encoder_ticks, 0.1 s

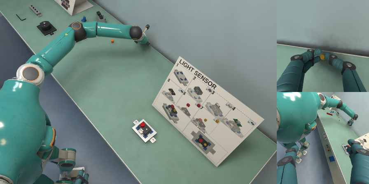R joints 46 70 32 121 144 -97 36, 299 -229 258, -15 85 -51, 85 37 37, 126, tips 0 -75 146, 12 74 147, -12 74 147. L joints 89 85 -71 64 -121 70 -37, 608 676 33, 24 61 -76, 71 -65 -29, 7, tips 0 13 145, 12 -11 145, -12 -12 146. Torso joints 395. Base. Camera 517 -367 956, 3 57 -82, 100 -5 0
2566,2839,2415,3422,3681,943,2457,126,0,-75,146,12,74,147,-12,74,147,3062,3011,1237,2781,669,2842,1628,7,0,13,145,12,-11,145,-12,-12,146,395,0,0,2048

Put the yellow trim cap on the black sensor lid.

2566,2839,2415,3423,3681,943,2457,126,0,-75,146,12,74,147,-12,74,147,3062,3011,1237,2781,669,2842,1628,0,0,10,144,12,-11,146,-12,-9,146,395,0,0,2048
